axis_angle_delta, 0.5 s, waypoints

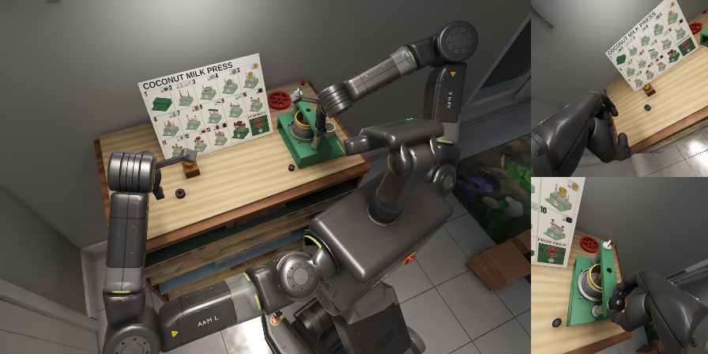R 376 -164 212, 1 1 -100, 71 -71 0, 24, tips 15 27 124, 24 66 126, 6 67 126, -10 42 56, -22 42 51. L 373 370 320, -1 0 -100, -98 18 1, 21, tips 17 -22 107, 17 -72 108, 6 -43 74, -10 -40 66, -22 -39 60. Base. Camera -113 398 977, 45 -32 -83, -57 -82 1

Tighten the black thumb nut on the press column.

right position: -0.1 0.0 0.0; rotation: -0.03 0.02 -1.00 17.2; gripper: 1.0; thumb: 0.2 2.0 -0.6; index: -0.2 -1.1 -0.4; middle: 0.0 -1.2 -0.4; ring: 0.0 -0.1 0.1; little: 0.1 -0.1 0.1
left position: -0.1 -0.1 0.1; gripper: 2.1; thumb: -0.1 -0.1 0.0; index: 0.0 0.0 0.0; middle: 0.0 0.0 0.0; ring: 0.0 0.0 0.0; little: 0.0 0.0 0.0
base: 0.0 0.0 0.0
